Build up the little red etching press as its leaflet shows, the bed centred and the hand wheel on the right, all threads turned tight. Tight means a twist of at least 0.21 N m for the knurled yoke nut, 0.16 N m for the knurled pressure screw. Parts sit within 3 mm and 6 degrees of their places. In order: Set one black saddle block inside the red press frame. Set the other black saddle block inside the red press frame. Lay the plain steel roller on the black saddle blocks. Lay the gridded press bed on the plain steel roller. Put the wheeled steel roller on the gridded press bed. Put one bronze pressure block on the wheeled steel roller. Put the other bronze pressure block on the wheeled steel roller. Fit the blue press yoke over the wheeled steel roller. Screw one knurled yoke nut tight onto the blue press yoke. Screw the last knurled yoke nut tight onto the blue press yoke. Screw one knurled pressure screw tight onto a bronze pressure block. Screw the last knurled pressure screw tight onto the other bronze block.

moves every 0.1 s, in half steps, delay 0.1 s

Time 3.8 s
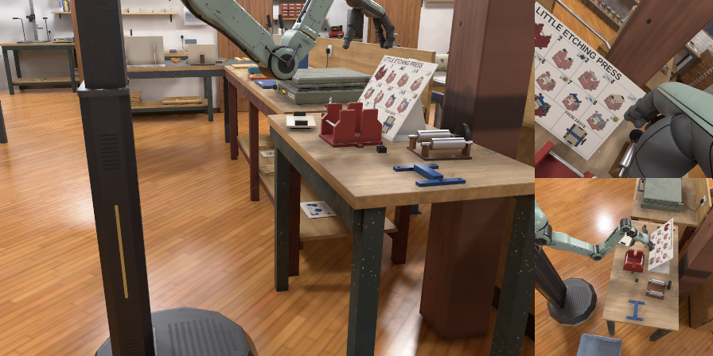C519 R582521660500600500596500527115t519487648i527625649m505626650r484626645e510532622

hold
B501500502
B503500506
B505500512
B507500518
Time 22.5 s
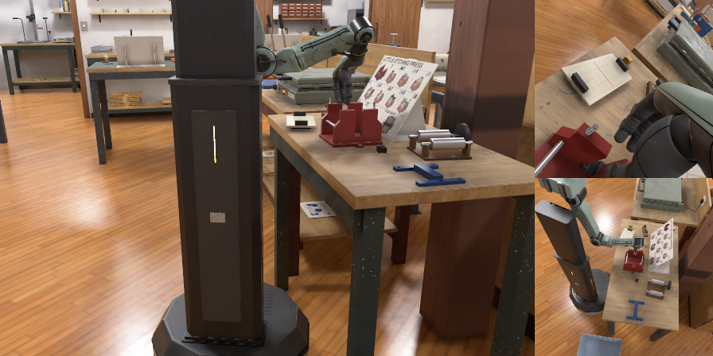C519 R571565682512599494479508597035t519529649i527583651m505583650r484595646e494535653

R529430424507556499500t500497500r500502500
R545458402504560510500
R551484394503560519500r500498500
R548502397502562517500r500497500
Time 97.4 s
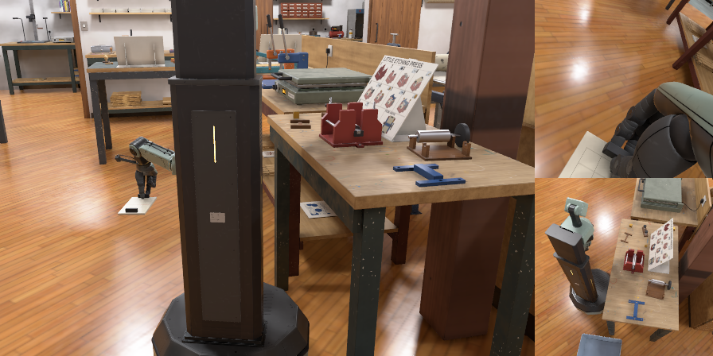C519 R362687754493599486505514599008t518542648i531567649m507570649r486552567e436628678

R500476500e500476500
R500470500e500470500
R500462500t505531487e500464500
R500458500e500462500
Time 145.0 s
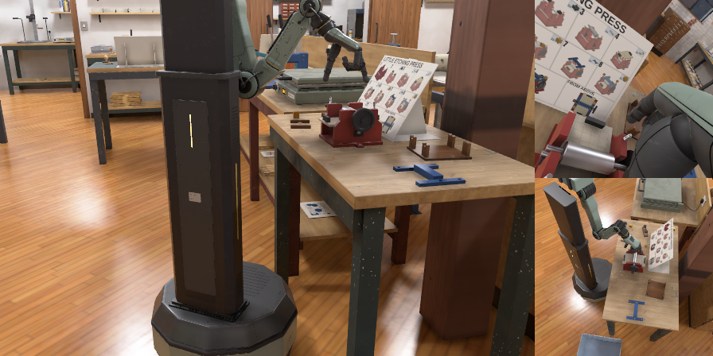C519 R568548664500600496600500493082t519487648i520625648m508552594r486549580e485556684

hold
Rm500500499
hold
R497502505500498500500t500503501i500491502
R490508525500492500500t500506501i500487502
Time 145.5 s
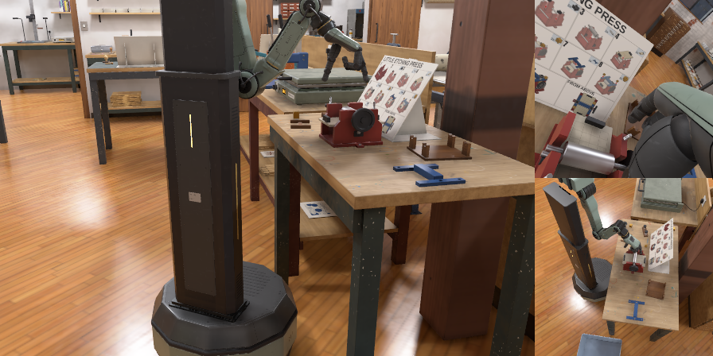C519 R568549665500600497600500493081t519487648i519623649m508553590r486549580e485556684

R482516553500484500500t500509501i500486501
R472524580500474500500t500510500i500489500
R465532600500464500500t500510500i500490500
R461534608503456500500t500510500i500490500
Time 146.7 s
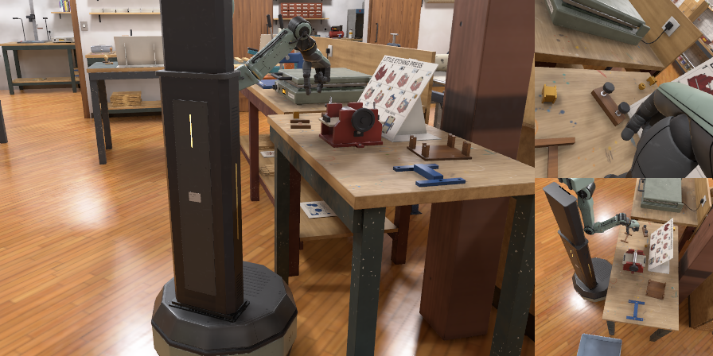C519 R545569731501600497555501583032t519519648i520588649m508552589r486548579e461558691

R462536612504444502500t500503500i500498500m500500501r500500501
R462540612504446502500t501515498i502485498m500500498r500501497
R463544609504452502500t500501500i500501500m500499500r500500499
R466550601504458502500t500499501i499505501m500500501
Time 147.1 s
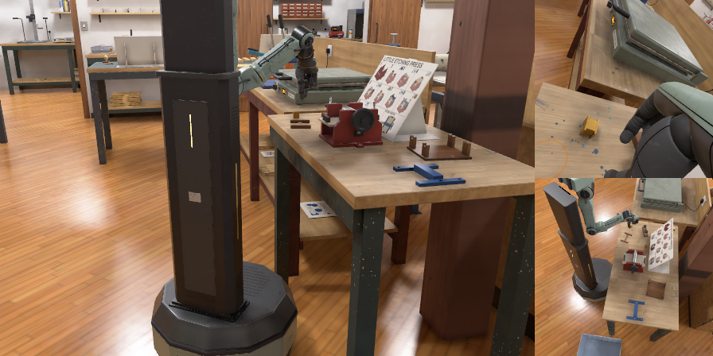C519 R537578755501600498519502598020t520528648i521581649m508552588r486549578e466558692

R472552583504466502500r500500502
R482550553504476502500r500500501
R491540526503486500500
R498522510
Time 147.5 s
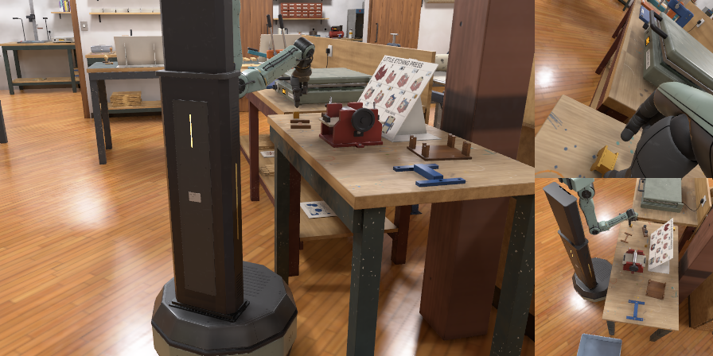C519 R532589768500600499499501600029t520523649i520589650m508552590r486548580e469558694

hold
hold
hold
R503512500
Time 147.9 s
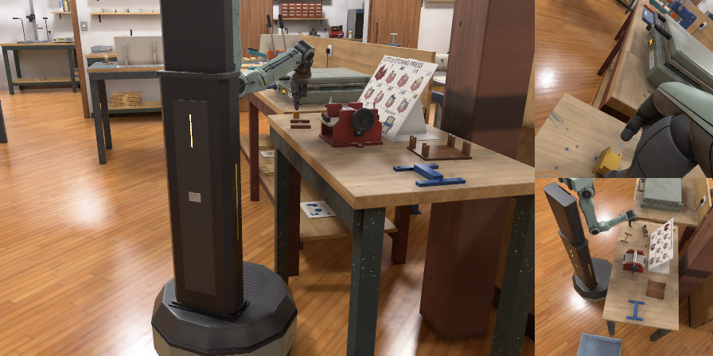C519 R532590768500600500499500600029t520523649i520589650m508552590r486548580e469558694

R502524499503500500500
R502528499
R502526499
R502516499
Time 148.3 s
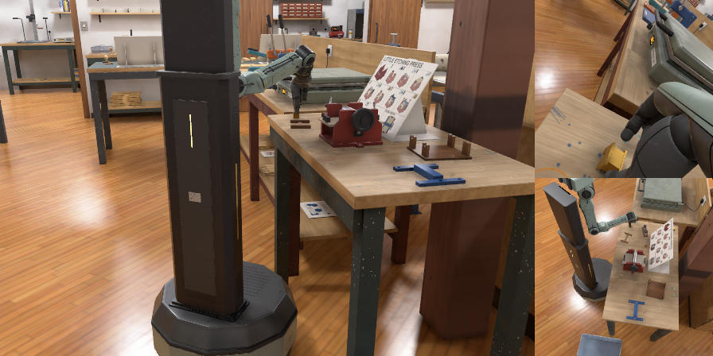C519 R533595768500600501499499600029t520523649i520589650m508552590r486548580e467558693

hold
R500500500
hold
Rt500503500i500497500
Rt500507500i500494500
hold
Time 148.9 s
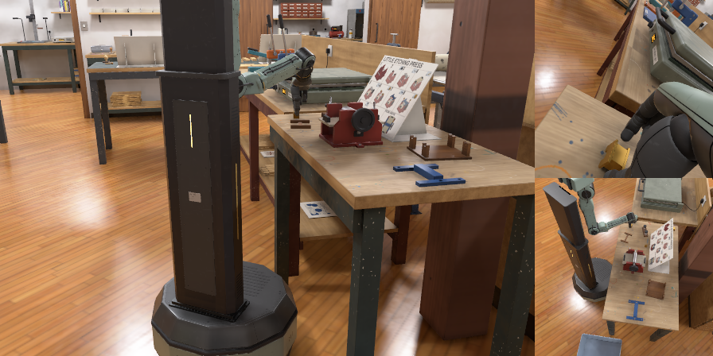C519 R533596768500600501499499600024t520526649i520586650m508552590r486548580e467558693

Rt500506500i501494500
Rt500505500i501494500
Rt500505500i501494500
Rt499505500i500494500
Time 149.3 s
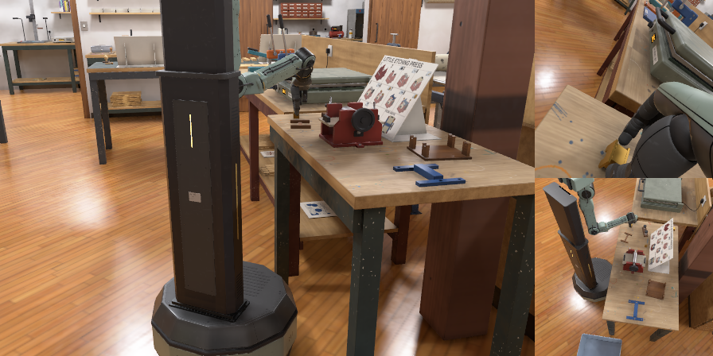C519 R533596768500600501499499600014t520533649i521579650m508552590r486548580e467558693

Rt499500500i500494500
Ri501494500
Rt500504499i500496499
Rt501511497i501492497m500500497r500500498
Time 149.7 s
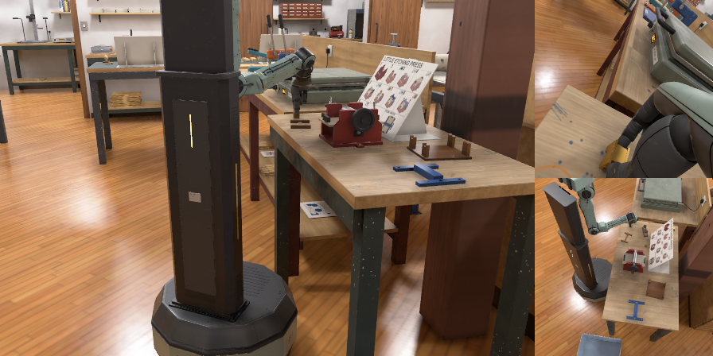C519 R533596768500600501499499600011t519533649i521574651m508552590r486548580e467558693

Rt502517496i502487496m500499496r500500496
R502496499500502500500t502517495i503485495
R502478496500504500500m500500496r500500496
R504458486500508500500m500500496r500500497
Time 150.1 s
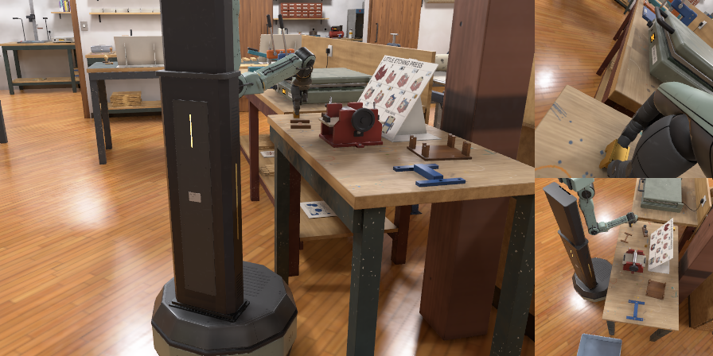C519 R533594767500600501500499600007t519536648i522574650m508552585r486549575e467558693

R518440460500518500500t501515496m500500496r500500497
R532430433500528500500m500500496r500501497
R540430412500536500500
R543436404498542501500t502515496m500500496r500501497
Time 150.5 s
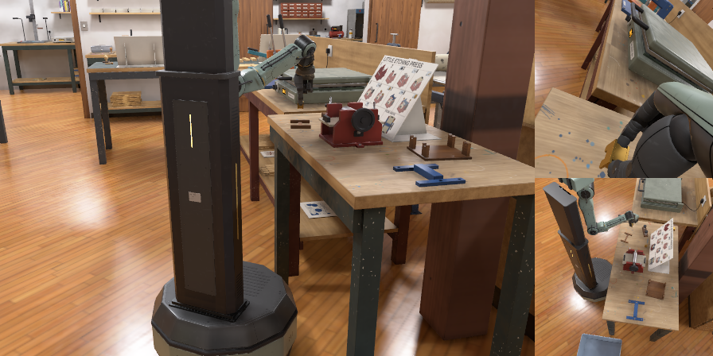C519 R539580754501600502520498598008t519536648i522574650m508552580r486549572e465558692

R545442400498546501500
R547446398497548500500m500501497r500501497
R545448397496550501500
R545448397496552501500
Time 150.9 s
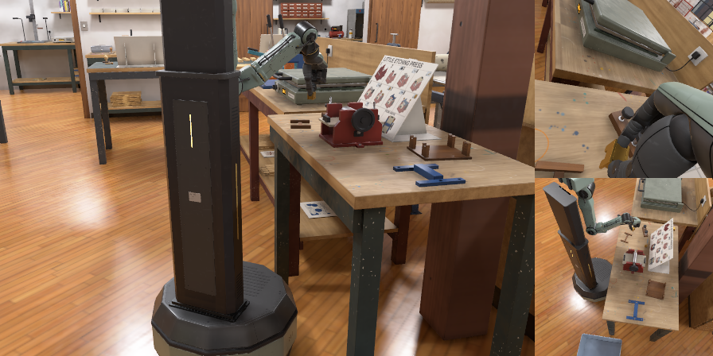C519 R549568732500600501553499585008t519536648i522574650m508553577r486551568e466558692

R548446397497552500500m500501499r500501499
R548446397497552500500
R548448397496552501500
R548450397496550501500
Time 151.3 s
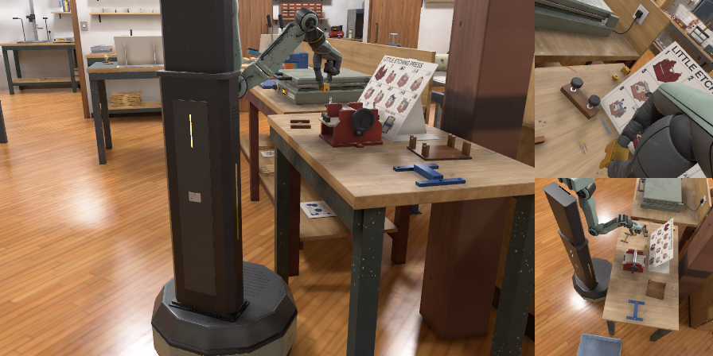C519 R559556709500600501582499558009t519536648i522574650m508554576r486551567e474558691

R550458393497548500500
R550474393498544501500
R545514405498540501500
R533550426497534500500
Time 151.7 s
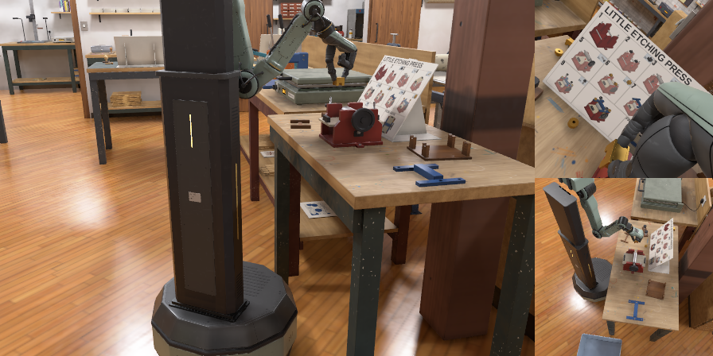C519 R569552687500600501596500527009t519536648i522574650m508554576r486551567e483557687

R517562459497522500500
R507552486496512498500
R500532497
hold
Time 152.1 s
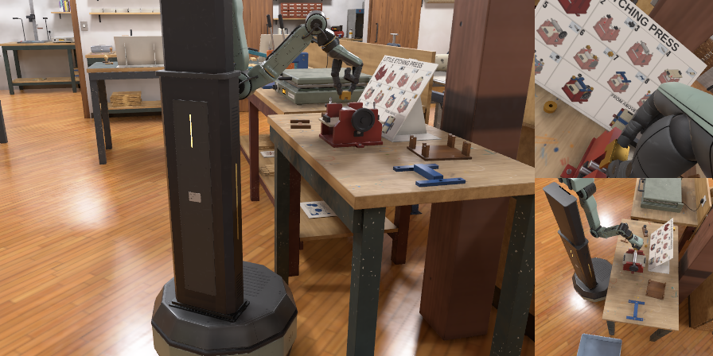C519 R571563681500600500599500516009t519536648i522574650m508554576r486551567e477558689

Rt503515496i501485495
hold
hold
R500500503502506499500
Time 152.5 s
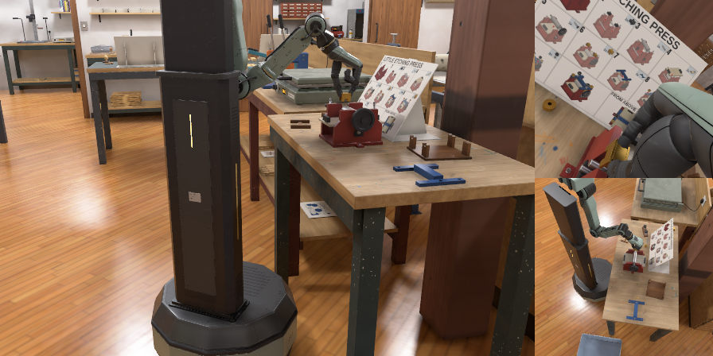C519 R571563681500600499599500516009t520536648i521574650m508554576r486551567e476558689

R498502501502510499500
R500504500
R500506500
R500508500
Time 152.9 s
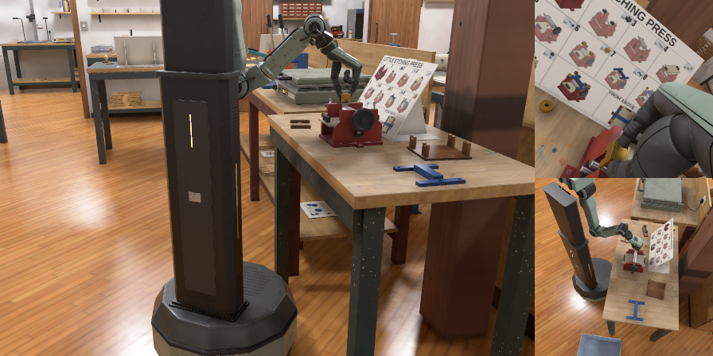C519 R571564681501600500599499512009t520536649i521574650m508554576r486551567e475558689

R500508500
R500508500
R498508501
R497510500
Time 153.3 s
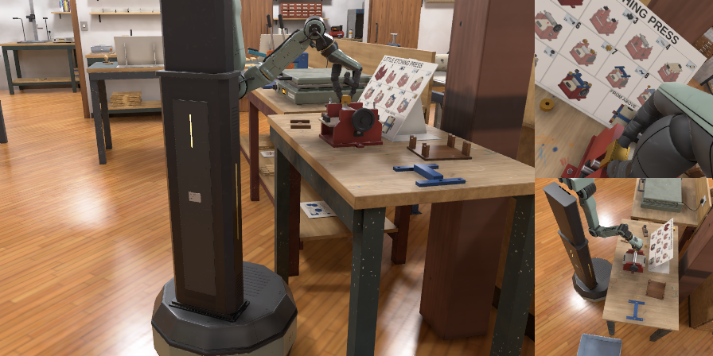C519 R571566681500600500599500512009t520536648i521574650m508554576r486551567e473558690

R500508500
R500508500
R500508500
hold
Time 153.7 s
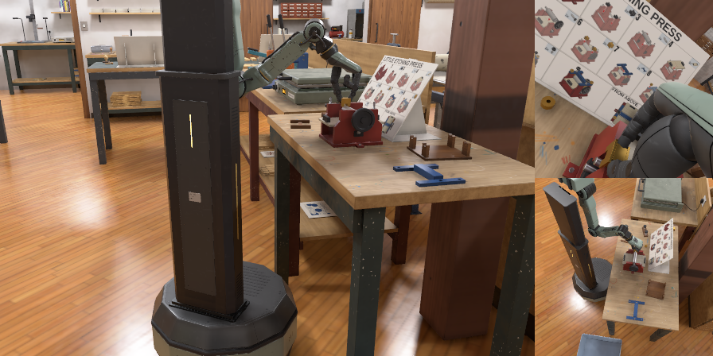C519 R572568681500600500599499512009t520536648i521574650m508554576r486551567e472558690

R500500500502502499500
hold
R498498501500500500500
hold
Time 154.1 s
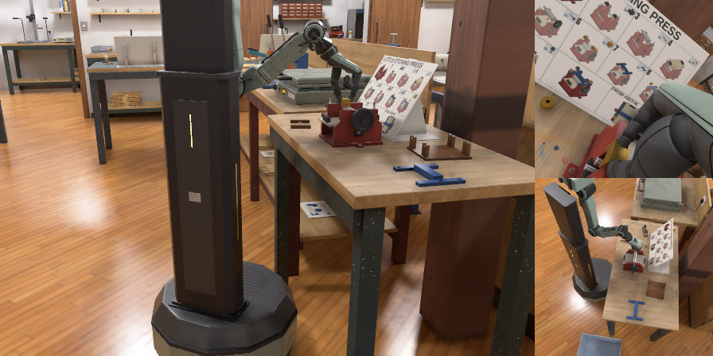C519 R571568681501600501599499512009t520536648i521574650m508554576r486551567e472558690

R500500500t502512497i502489496
Rt501504499i501496499
R500498500t500499500i500501500
hold
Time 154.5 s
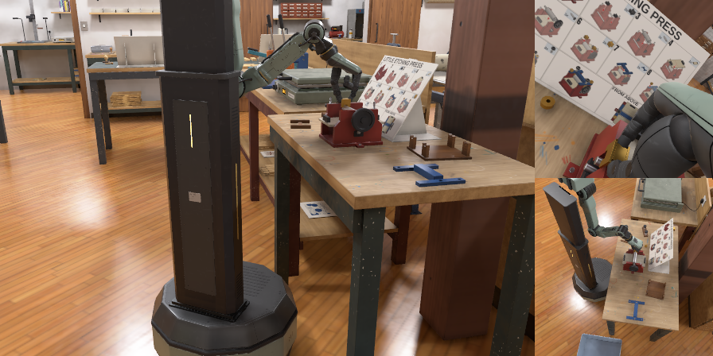C519 R571568681501600501599499512010t520535649i521575650m508554576r486551567e472558690

Rt500499500
Rt500498500i499502500m500500502r500499502
R498496501t500495500i499506500r500498506
R500476503500502500500t500492500i499509500m500499508r500497508
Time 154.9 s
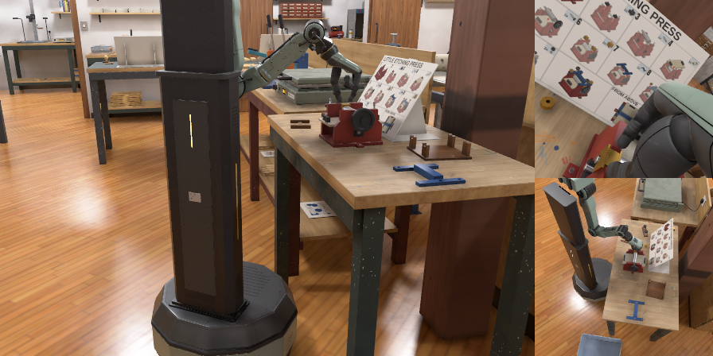C519 R571568681501600501599499512014t519533649i520578650m508554577r486550570e472558690

R504456507501504502500t500490500i499511500m500499505r500498508
R515438532504510502500i499508500m500499508r500499506
R527430561507518502500m500500506
R535436586508522501500t500499500m500500506r500500502
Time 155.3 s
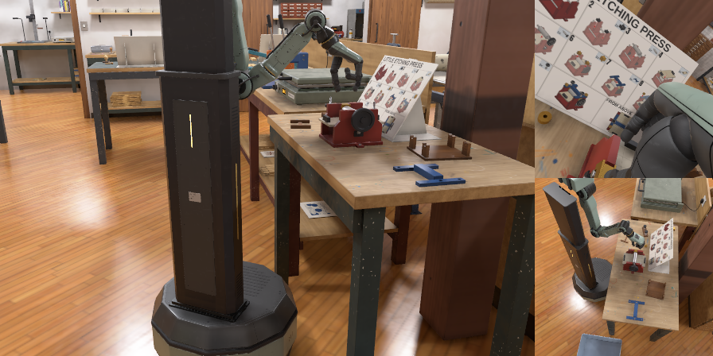C519 R575555689500600503600499504028t519523649i519589650m508552586r486548579e482557689

R540448601510526499500
R542458606513528499500
R545464607513528499500
R547468605513530497500
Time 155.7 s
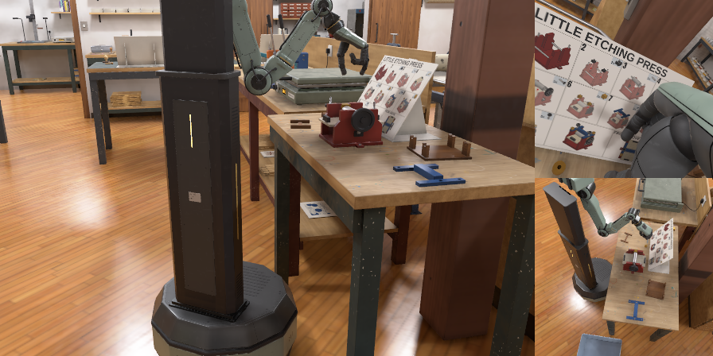C519 R584546712502599511598500482029t519523649i519589650m508552589r486548579e496553697

R548470607513532497500
R549470605514534495500
R552470606513534494500
R555472603513534494500
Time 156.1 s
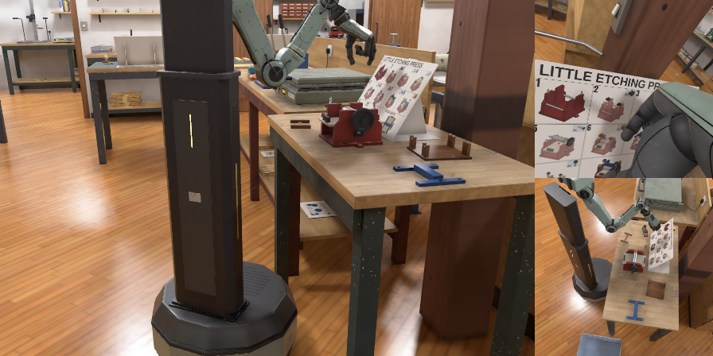C519 R596539735509598519591500458029t519523649i519589650m508552589r486548579e508547710

R557472602513534491500
R560474599513534491500
R564474598512536489500
R563476596511534491500
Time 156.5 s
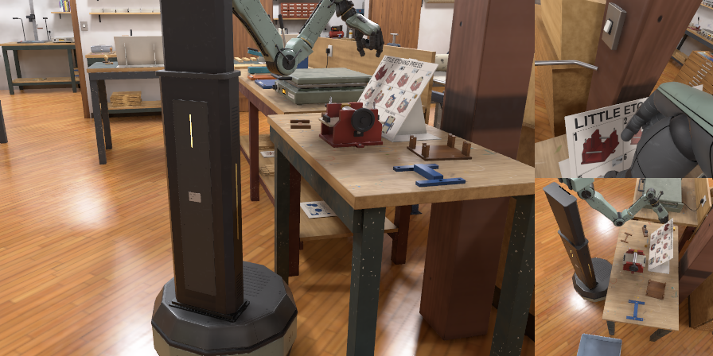C519 R610533758521595524576500435029t519523649i519589650m508552589r486548579e518537726

R561478595509532489500
R558482585508528491500
R553484576508524491500
R548488570506522492500
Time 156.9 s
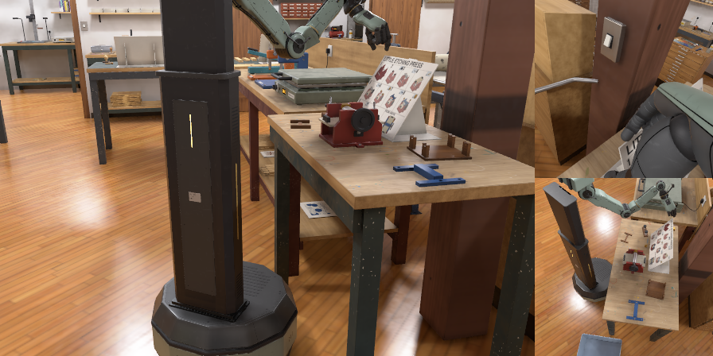C519 R623529777532592524560500420029t519523649i519589650m508552589r486548579e526523740

R540500561505518493500
R535510552505514493500
R534514548505512493500
R532518543503512495500
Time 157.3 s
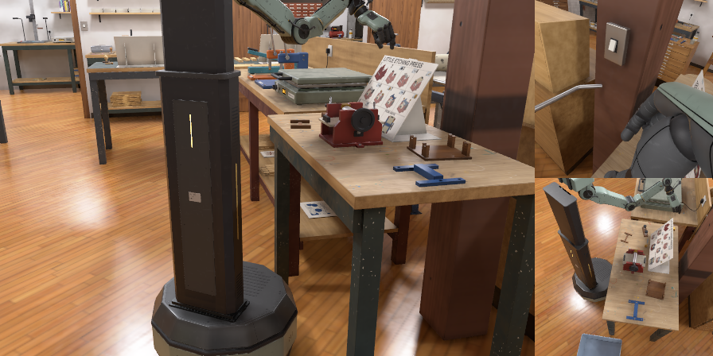C519 R632530790539589522549500413029t519523649i519589650m508552589r486548579e530510749

R526534533503512495500
R520546525503510495500
R517550522503510497500
R513550518503508497500
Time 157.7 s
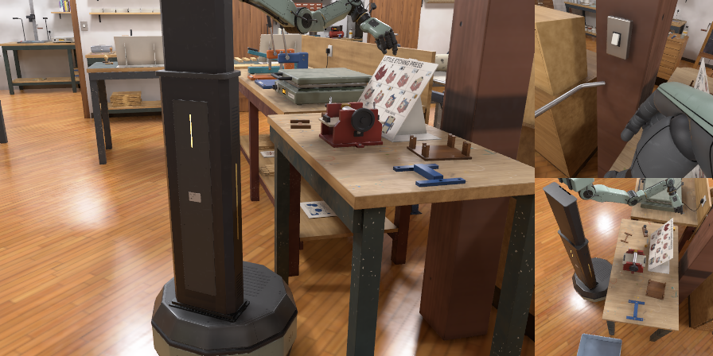C519 R637538797544588520541500409029t519523649i519589650m508552589r486548579e533500754

R507552508503506497500
R503544500502506499500
R502520499
hold
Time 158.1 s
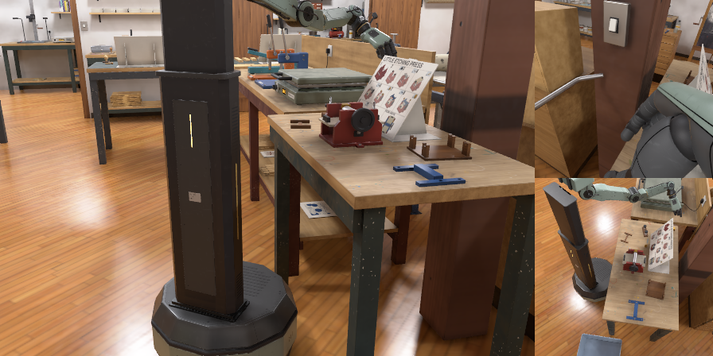C519 R638546798546587519537500407029t519523649i519589650m508552589r486548579e533496756

R499502498
hold
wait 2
R500506500
R500514500e499518498
